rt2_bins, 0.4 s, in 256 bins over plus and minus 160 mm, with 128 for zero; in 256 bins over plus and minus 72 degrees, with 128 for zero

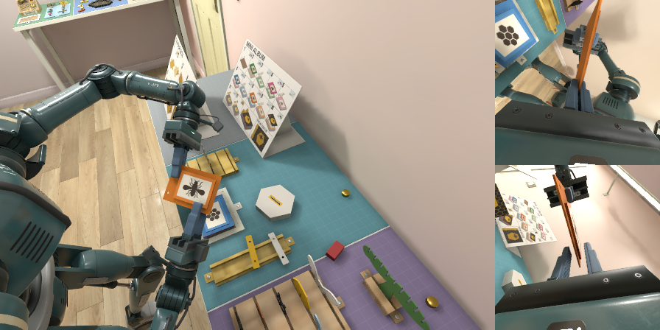R 434 -66 182, 61 60 52, -37 -36 85, 26. L 410 37 212, -49 -72 -49, -37 -34 86, 2. Base. Camera 434 -433 711, 22 62 -75, 91 -40 -7

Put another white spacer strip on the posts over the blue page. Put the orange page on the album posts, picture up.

0 128 128 129 128 128 128 207 128 128 128 128 128 128 255 128 128 128
